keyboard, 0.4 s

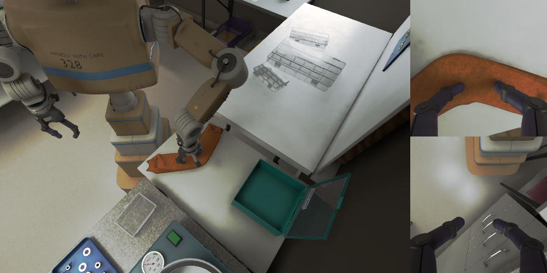R -524 664 405, 0 100 -9, 100 0 1, 42, tips 0 -30 146, 0 29 146. L -62 812 379, -4 100 8, -87 1 -48, 42, tips 0 30 146, 0 -29 146. Base. Camera 842, 0 86 52, 100 0 0

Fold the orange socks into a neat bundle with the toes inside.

R> x1 L> f12 w1 x1
